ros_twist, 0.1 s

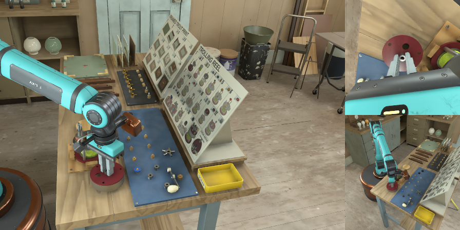R 420 -559 45, 0 0 -100, -31 95 0, 17. Camera 113 -1252 742, 53 65 -54, 80 -60 6

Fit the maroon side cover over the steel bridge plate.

twist: {linear: {x: 0.005, y: 0.048, z: 0.207}, angular: {x: -0.01, y: -0.01, z: -0.09}}
gripper: {position: 0.000}
